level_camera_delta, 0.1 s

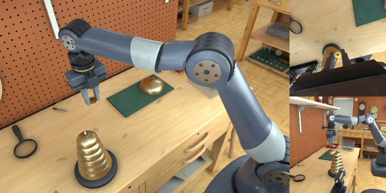R -183 483 524, -1 100 1, 78 0 63, 24. Base. Camera 715, -2 67 74, 100 2 0

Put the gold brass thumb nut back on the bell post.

R498484465500482500492
